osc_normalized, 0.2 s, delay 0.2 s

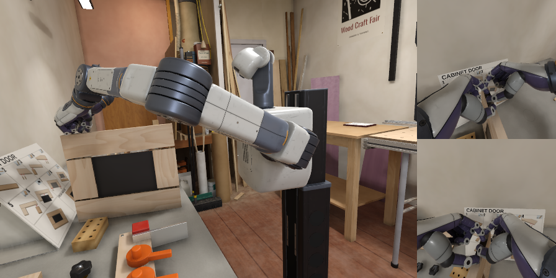R 692 -40 321, 3 63 -77, 100 -1 3, 15, tips 22 26 123, 18 70 125, 6 44 73, -10 41 65, -21 39 58. L 666 -26 321, 3 -63 -78, -100 -1 -3, 15, tips 21 -29 123, 19 -75 125, 7 -44 73, -10 -41 65, -21 -39 59. Base. Camera 359 720 386, -15 -97 -18, -98 16 -8

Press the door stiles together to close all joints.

[-0.005, -0.003, 0.024, 0.000, 0.000, 0.000, 0.55, -0.003, 0.023, -0.004, -0.004, -0.012, -0.004, 0.000, 0.000, 0.000, 0.000, 0.000, 0.000, 0.000, 0.000, 0.000, -0.130, 0.043, 0.096, 0.000, 0.000, 0.000, 0.16, -0.013, 0.020, -0.007, -0.016, -0.005, -0.008, 0.000, 0.000, 0.000, -0.003, 0.007, 0.002, 0.000, 0.000, 0.000, 0.000, 0.000, 0.000]
